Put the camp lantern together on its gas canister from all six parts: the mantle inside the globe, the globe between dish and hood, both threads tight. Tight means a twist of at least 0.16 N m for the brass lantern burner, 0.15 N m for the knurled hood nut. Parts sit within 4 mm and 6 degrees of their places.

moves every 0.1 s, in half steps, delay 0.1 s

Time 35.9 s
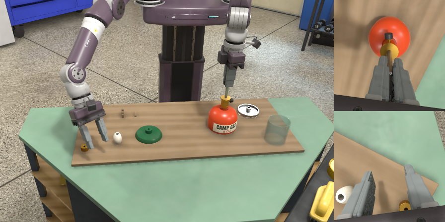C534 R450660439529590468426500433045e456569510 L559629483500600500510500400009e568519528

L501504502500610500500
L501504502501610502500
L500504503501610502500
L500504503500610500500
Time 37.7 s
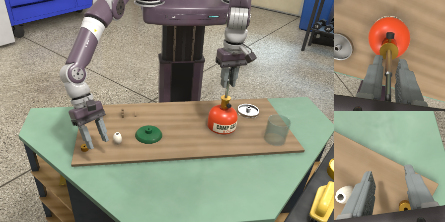C534 R450660438529590468426500433045e456569510 L559629483500600500411500454022e568519528

L503498503499390498500
L503498503500390500500
L503498503500390500500
L503498503500390500500
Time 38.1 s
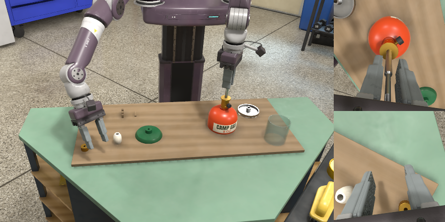C534 R450660438529590468426500433045e456569510 L559629483500600500473500404022e568519528

L501498502499390498500
L501498502499390498500
L503498503500390500500
L503498503500390500500
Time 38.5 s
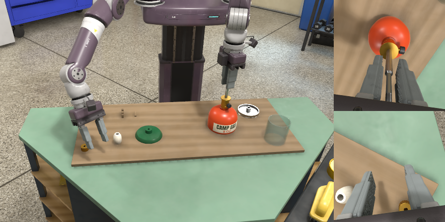C534 R450660438529590468426500433045e456569510 L559629483500600500544500410022e568519528

L503498503500390500500
L501498504500390500500
L501498502499390498500
L501498502499390498500
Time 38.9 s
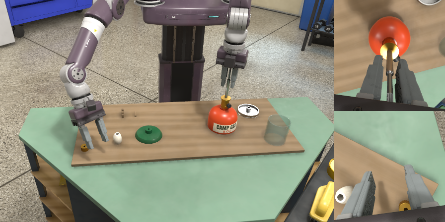C534 R450660438529590468426500433045e456569510 L559629483500600500598500482022e568519528

L503498503500390500500
L503498503498390501500
L503498503497390500500
L501498504500388500500
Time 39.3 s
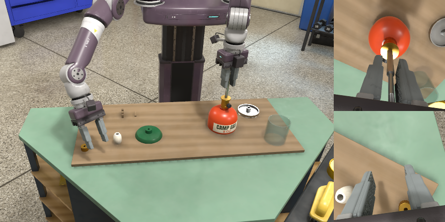C534 R450660438529590468426500433045e456569510 L559629483500600500580500560022e568519528

L500498503500388500500
L501498502500390500500
L503498503499392498500
L503498503499390498500
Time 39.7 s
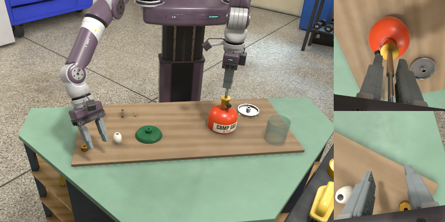C534 R450660438529590468426500433045e456569510 L559629483500600500519500598022e568519528

L501498502498390501500
L501498502498390501500
L503498503499390498500
L503498503499404498478
